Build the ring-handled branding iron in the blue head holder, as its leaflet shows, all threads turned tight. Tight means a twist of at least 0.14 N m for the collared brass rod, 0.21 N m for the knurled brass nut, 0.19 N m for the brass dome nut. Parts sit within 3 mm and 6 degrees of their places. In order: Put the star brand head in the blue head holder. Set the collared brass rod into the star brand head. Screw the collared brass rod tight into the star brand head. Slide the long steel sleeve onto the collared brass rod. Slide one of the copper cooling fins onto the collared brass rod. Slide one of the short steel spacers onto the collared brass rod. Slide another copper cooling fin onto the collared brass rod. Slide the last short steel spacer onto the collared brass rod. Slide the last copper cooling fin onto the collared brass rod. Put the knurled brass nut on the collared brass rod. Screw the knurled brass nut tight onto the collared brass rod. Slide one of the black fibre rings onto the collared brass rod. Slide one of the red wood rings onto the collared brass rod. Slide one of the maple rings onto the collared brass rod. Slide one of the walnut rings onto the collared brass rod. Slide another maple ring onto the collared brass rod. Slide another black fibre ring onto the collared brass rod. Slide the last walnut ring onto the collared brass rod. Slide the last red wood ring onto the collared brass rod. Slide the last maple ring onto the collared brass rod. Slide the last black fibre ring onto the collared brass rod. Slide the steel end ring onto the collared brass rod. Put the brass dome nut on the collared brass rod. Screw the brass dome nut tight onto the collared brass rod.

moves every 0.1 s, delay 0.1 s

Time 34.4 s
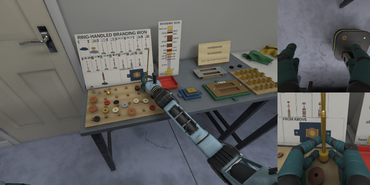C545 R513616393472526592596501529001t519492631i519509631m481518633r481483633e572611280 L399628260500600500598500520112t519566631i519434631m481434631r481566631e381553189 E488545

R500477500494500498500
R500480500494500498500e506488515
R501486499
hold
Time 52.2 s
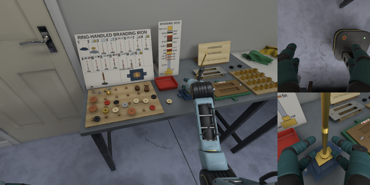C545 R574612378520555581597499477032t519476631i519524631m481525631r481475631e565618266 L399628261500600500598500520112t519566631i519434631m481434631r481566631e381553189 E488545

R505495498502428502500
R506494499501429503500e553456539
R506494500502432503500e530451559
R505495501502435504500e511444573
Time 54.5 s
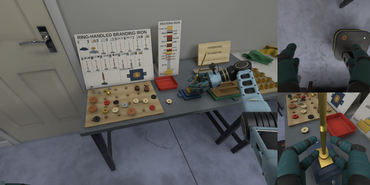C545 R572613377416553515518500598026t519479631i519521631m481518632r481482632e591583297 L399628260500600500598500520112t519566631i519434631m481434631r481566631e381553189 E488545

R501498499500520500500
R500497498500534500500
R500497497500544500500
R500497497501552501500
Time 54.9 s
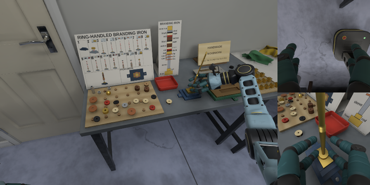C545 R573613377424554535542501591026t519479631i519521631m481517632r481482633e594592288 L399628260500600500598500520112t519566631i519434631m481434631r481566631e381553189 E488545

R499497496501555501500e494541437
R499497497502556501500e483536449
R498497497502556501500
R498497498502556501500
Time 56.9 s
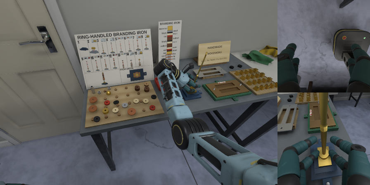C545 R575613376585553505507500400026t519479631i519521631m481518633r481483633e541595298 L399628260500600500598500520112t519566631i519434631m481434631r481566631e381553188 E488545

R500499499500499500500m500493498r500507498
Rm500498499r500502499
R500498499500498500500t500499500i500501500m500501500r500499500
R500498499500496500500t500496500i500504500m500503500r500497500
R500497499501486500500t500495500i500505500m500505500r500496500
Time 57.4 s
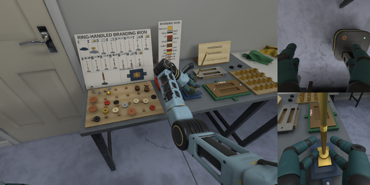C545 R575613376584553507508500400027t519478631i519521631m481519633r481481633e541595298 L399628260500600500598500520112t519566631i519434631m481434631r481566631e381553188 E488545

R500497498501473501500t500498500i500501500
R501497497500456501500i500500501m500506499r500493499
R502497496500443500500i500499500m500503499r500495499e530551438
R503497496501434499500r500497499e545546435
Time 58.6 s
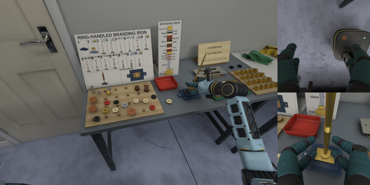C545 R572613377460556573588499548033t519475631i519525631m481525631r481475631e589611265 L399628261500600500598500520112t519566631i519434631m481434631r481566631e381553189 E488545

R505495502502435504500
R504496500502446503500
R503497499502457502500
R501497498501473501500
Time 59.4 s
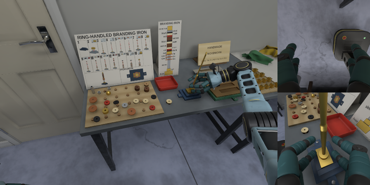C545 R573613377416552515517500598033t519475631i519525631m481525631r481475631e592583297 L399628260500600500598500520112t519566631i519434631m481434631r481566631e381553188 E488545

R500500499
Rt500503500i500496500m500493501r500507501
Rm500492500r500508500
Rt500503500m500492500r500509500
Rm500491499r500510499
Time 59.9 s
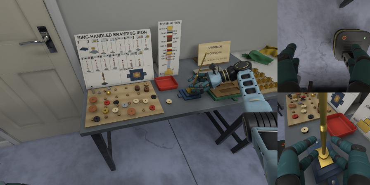C545 R573613377416553515518500598028t519478631i519522631m481519632r481481632e592583297 L399628260500600500598500520112t519566631i519434631m481434631r481566631e381553189 E488545

Rm500490498r500510498
Rr500510498
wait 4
R500499499500509500500
R500498499500518500500
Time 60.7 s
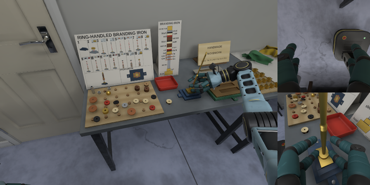C545 R573613377417553515518500598026t519479631i519521631m481518632r481482633e592583297 L399628260500600500598500520112t519566631i519434631m481434631r481566631e381553189 E488545

R500498498500531500500
R500498497500541500500e513547439
R500498496500548501500
R500498496501551501500
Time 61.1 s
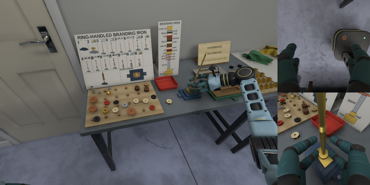C545 R573613377428555544552500585026t519479631i519521631m481517632r481482633e596595283 L399628260500600500598500520112t519566631i519434631m481434631r481566631e381553189 E488545

R499498497501552501500
R498498497501552501500e481529461
R498499498502550501500
R498499499502547501500
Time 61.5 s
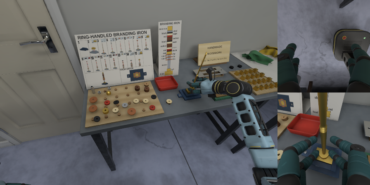C545 R573613378466555576591500541026t519479631i519521631m481518632r481483633e595607265 L399628261500600500598500520112t519566631i519434631m481434631r481566631e381553189 E488545

R499500499502539501500
R500500500502529500500
R500500499501518500500
hold
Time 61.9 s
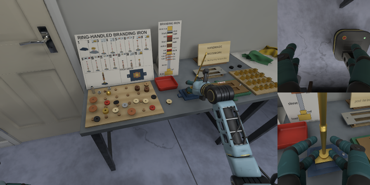C545 R574613378500553585600500500026t519479631i519521631m481518632r481483633e582615262 L399628261500600500598500520112t519566631i519434631m481434631r481566631e381553189 E488545

hold
hold
hold
R500499499500509500500
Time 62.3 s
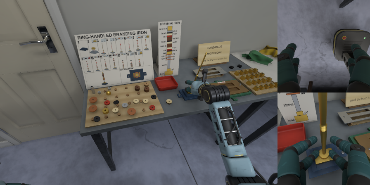C545 R574613378504553585600500495026t519479631i519521631m481518632r481483633e579616262 L399628261500600500598500520112t519566631i519434631m481434631r481566631e381553189 E488545

R500498499500519500500
R499498500500531500500
R499497500500541500500e447503524
R499497500500548500500
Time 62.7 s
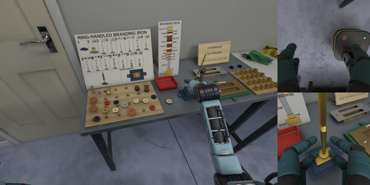C545 R574613378524554581596500472026t519479631i519521631m481518632r481483633e572618265 L399628261500600500598500520112t519566631i519434631m481434631r481566631e381553189 E488545

R498497500500552500500
R498497500500553499500e449478546
R498497500501553499500
R499497501501551499500
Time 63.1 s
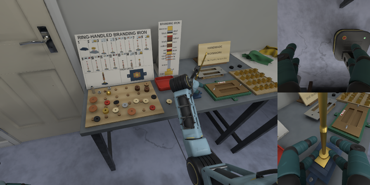C545 R575613377565554554564500423026t519479631i519521631m481518632r481483633e553615277 L399628261500600500598500520112t519566631i519434631m481434631r481566631e381553189 E488545

R499498501501547499500
R500498500500538499500
R500499500500528499500e484461534
R500499499500517500500
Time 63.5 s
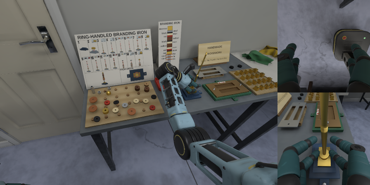C545 R576613377584553515517500402026t519479631i519521631m481519633r481483633e543601294 L399628260500600500598500520112t519566631i519434631m481434631r481566631e381553188 E488545

hold
hold
hold
hold
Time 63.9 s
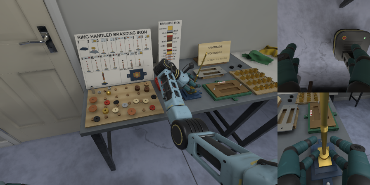C545 R575613376585553506507500400026t519479631i519521631m481519633r481483633e540595298 L399628260500600500598500520112t519566631i519434631m481434631r481566631e381553188 E488545

Rm500493498r500506498
R500499499500499500500m500497499r500502499
R500499499500498500500t500499500i500501500m500501500r500499500
R500498499500496500500t500496500i500504500m500503500r500497500
R500497499500486500500t500495500i500506500m500505500r500495500
R500497498500473501500t500498500i500503500
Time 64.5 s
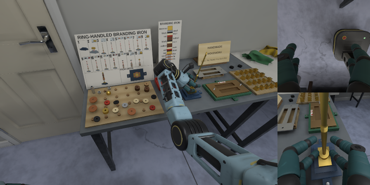C545 R575613376585553508509500400028t519478631i519522631m481520633r481481633e541596298 L399628260500600500598500520112t519566631i519434631m481434631r481566631e381553188 E488545

R501497497500456501500m500506499r500494499
R502497496500443501500m500503499r500495499
R503497496501434500500m500501499r500497499e539546434
R504497496502431499500m500499499r500499499e557535439
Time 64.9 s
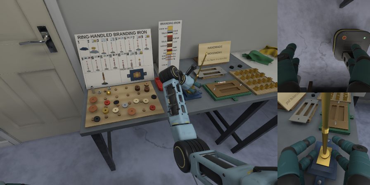C545 R575612377572555542550500413033t519476631i519525631m481526632r481475632e544609283 L399628260500600500598500520112t519566631i519434631m481434631r481566631e381553188 E488545

R503497497503429499500r500501499e574521449
R502497497503428499500
R502497498502427500500
R502496498502427501500
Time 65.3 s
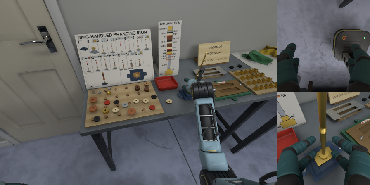C545 R574613378520555581597500477033t519476631i519525631m481525631r481475631e565618266 L399628261500600500598500520112t519566631i519434631m481434631r481566631e381553189 E488545

R504495498501427502500
R506494499502428503500
R506494500502432503500
R506495501502436503500
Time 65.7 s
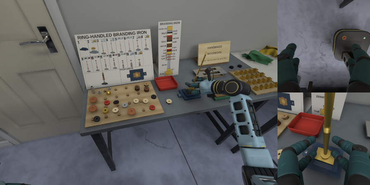C545 R572613377453556568582500557033t519476631i519525631m481525631r481475631e591608268 L399628261500600500598500520112t519566631i519434631m481434631r481566631e381553189 E488545

R504497501502446503500
R503498500501457503500
R502498498501473501500
R501497497
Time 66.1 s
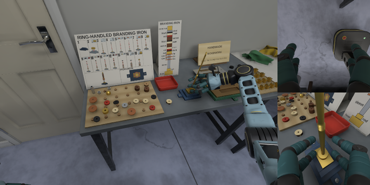C545 R573614377419553524529500596033t519476631i519525631m481525631r481475631e593589291 L399628260500600500598500520112t519566631i519434631m481434631r481566631e381553188 E488545

hold
hold
hold
hold
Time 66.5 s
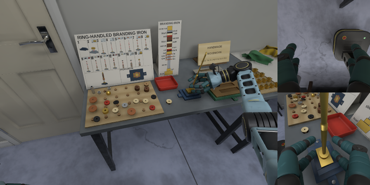C545 R573613376416553515518500598033t519476631i519525631m481525631r481475631e592583297 L399628260500600500598500520112t519566631i519434631m481434631r481566631e381553189 E488545

hold
Rt500503500i500496500m500496500r500505500
Rm500492500r500508500
Rm500492500r500508500
Rm500491500r500508500
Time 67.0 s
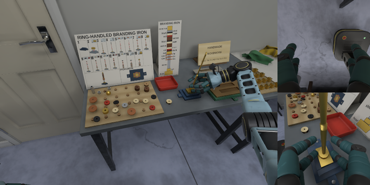C545 R573613376417553515518500598028t519478631i519522631m481520631r481480631e592583297 L399628260500600500598500520112t519566631i519434631m481434631r481566631e381553189 E488545

Rm500491499r500508499
Rm500490498r500509499
Rm500490497r500510498
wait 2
R499499499500509500500
R500498499500520500500
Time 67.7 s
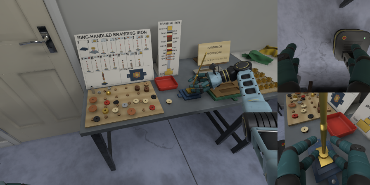C545 R573613377417553515518500598026t519479631i519521631m481518632r481483632e592583297 L399628260500600500598500520112t519566631i519434631m481434631r481566631e381553189 E488545

R500498497500534500500e513549445
R499497496500545501500
R499497496500552501500
R498497496501555501500e495541437
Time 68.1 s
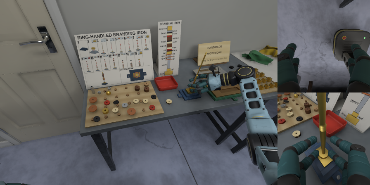C545 R573613377427555541549500587026t519479631i519521631m481517632r481482633e595597282 L399628260500600500598500520112t519566631i519434631m481434631r481566631e381553189 E488545

R498498496501556501500e484536449
R497498497502556501500e469534463
R497497498502556501500
R497497498503556501500
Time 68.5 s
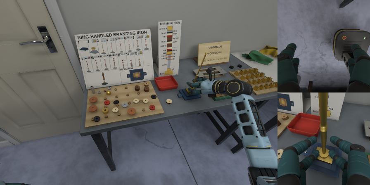C545 R573613377466555576591500541026t519479631i519521631m481518632r481483633e591609264 L399628261500600500598500520112t519566631i519434631m481434631r481566631e381553189 E488545

R498497499502557501500
R498497499502558500500
R498496499501558500500e424503529
R497496500501558499500e432491538
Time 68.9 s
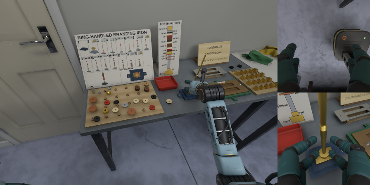C545 R574613377519554582597500477026t519479631i519521631m481518632r481483633e570618265 L399628261500600500598500520112t519566631i519434631m481434631r481566631e381553189 E488545

R497497500501558499500e442480546
R497497500501557499500
R498497500501555499500
R498498501500552499500
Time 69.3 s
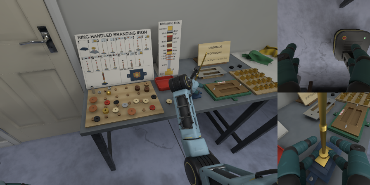C545 R575613377566554552562500422026t519479631i519521631m481518632r481483633e549613279 L399628261500600500598500520112t519566631i519434631m481434631r481566631e381553189 E488545

R499498500500543499500
R499499500500532499500
R500499499500519499500
hold
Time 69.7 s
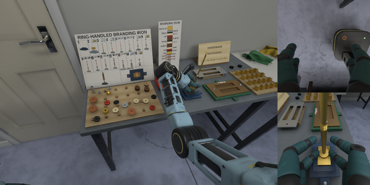C545 R575613376584553512514500401026t519479631i519521631m481518632r481483633e541598296 L399628260500600500598500520112t519566631i519434631m481434631r481566631e381553188 E488545

hold
hold
hold
Rm500493498r500507498
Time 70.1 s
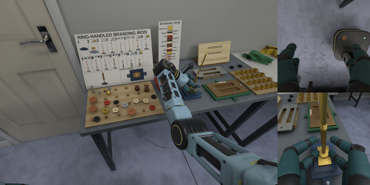C545 R575613376585553506507500400026t519479631i519521631m481518632r481483633e541595298 L399628260500600500598500520112t519566631i519434631m481434631r481566631e381553188 E488545

R500499499500499501500m500497499r500502499
R500499499500498501500t500499500i500501500m500501500r500499500
R500498499501496500500t500496500i500504500m500503500r500497500
R500497499501486500500t500495500i500505500m500505500r500495500
R500497498500473500500t500498500i500503500
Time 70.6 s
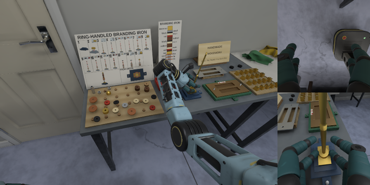C545 R575613376584553509510500401030t519476631i519523631m481520633r481480633e541596298 L399628260500600500598500520112t519566631i519434631m481434631r481566631e381553188 E488545

R501497497500456500500i500501500m500506499r500495499e518548450
R502497496500443500500m500504499r500496499
R503497496500434500500m500502499r500498499e546546435
R503497496501430499500r500499499e560534439
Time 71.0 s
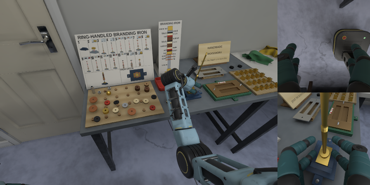C545 R575613377573555542550500413033t519475631i519525631m481525632r481475632e545610283 L399628260500600500598500520112t519566631i519434631m481434631r481566631e381553188 E488545

R503497497502428499500m500499500r500500499e576519449
R503497498503428500500m500499500r500501499
R502497498502427500500
R503496498502427501500
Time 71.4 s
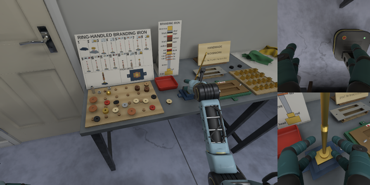C545 R574613377511555583599499487033t519475631i519525631m481525631r481475631e568618266 L399628261500600500598500520112t519566631i519434631m481434631r481566631e381553189 E488545

R504495499501428502500
R506494500501429503500
R507494501502432504500
R506495502502436504500
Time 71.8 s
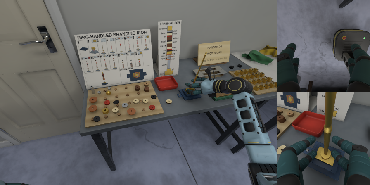C545 R572613377446556563576500565033t519475631i519525631m481525631r481476631e593607268 L399628261500600500598500520112t519566631i519434631m481434631r481566631e381553189 E488545

R505496501502446503500
R503497500502458502500
R501497498501473501500
hold
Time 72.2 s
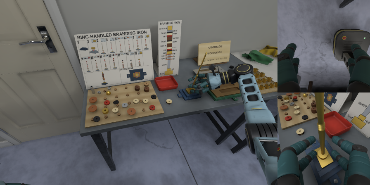C545 R573613377418553521525500597033t519475631i519525631m481525631r481476631e594589291 L399628260500600500598500520112t519566631i519434631m481434631r481566631e381553188 E488545

hold
hold
R501500499
R500500499500500500500
hold
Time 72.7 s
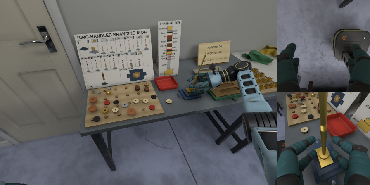C545 R573613377416553515518500598033t519475631i519525631m481525631r481476631e592583297 L399628260500600500598500520112t519566631i519434631m481434631r481566631e381553188 E488545

hold
Rt500503500i500496500m500493501r500506501
Rm500491500r500508501
Rt500503500m500491499r500508500
Rm500490498r500509499
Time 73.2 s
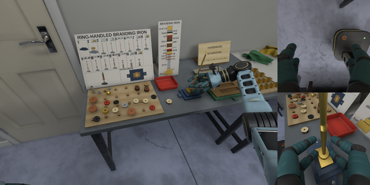C545 R572613377416553515518500598028t519478631i519522631m481519632r481481632e592583297 L399628260500600500598500520112t519566631i519434631m481434631r481566631e381553189 E488545

Rm500489497r500510498
Rr500510498
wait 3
R501499499500510500500
R501498499500520500500
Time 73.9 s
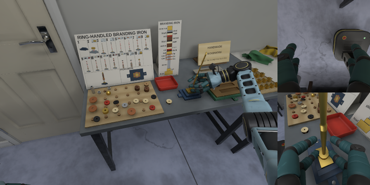C545 R572613377416553515518500598026t519479631i519521631m481518632r481482632e592583297 L399628260500600500598500520112t519566631i519434631m481434631r481566631e381553189 E488545

R501498498500534500500
R501497497500544500500e514548434
R500497496500552500500
R500497496500555501500e498538437
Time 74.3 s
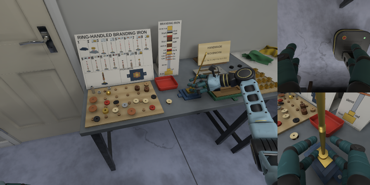C545 R573613378430555546555500583026t519479631i519521631m481517632r481481633e597596282 L399628260500600500598500520112t519566631i519434631m481434631r481566631e381553189 E488545

R499498496501556501500e487533448
R498498497502556501500e473532464
R498497498503556501500
R499496499503556500500
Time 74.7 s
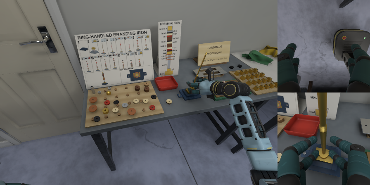C545 R574613378472555579594500533026t519479631i519521631m481518632r481483633e594608264 L399628261500600500598500520112t519566631i519434631m481434631r481566631e381553189 E488545

R499496499502557500500
R499496499502558500500
R499496500501558500500e424506531
R498496500501558500500e432493540
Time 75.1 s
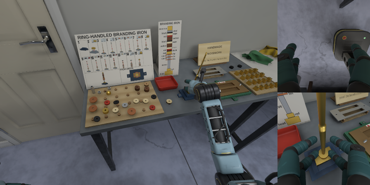C545 R575613378526554580595500469026t519479631i519521631m481517632r481482633e573617265 L399628261500600500598500520112t519566631i519434631m481434631r481566631e381553189 E488545

R498496500501558499500e441482547
R498496500501557499500e449471553
R499497500501555498500e457461556
R499497500500552498500
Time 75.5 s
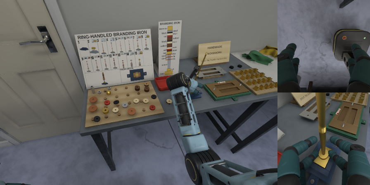C545 R576613377569555547556500417026t519479631i519521631m481517632r481482633e552613279 L399628261500600500598500520112t519566631i519434631m481434631r481566631e381553189 E488545

R500498500500543498500
R500498499501532499500e480458537
R500499499501519500500
hold
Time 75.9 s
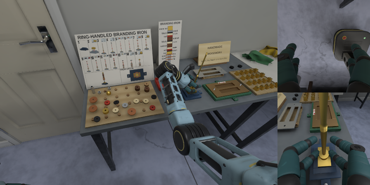C545 R576613376584553509511500401026t519479631i519521631m481518632r481483633e543598296 L399628260500600500598500520112t519566631i519434631m481434631r481566631e381553188 E488545

hold
hold
hold
R501499499500499500500m500493498r500507498
Rm500497499r500502499
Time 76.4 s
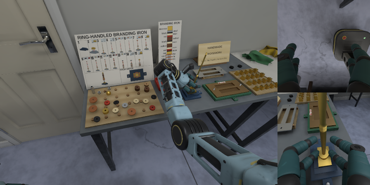C545 R575614376584553506507500400026t519479631i519521631m481518632r481483633e541595298 L399628260500600500598500520112t519566631i519434631m481434631r481566631e381553188 E488545

R501498499500498500500t500499500i500501500m500501500r500499500
R500498499500496500500t500496500i500504500m500503500r500497500
R500497499500486500500t500495500i500505500m500505500r500495500
R500497498500473500500t500498500i500503500
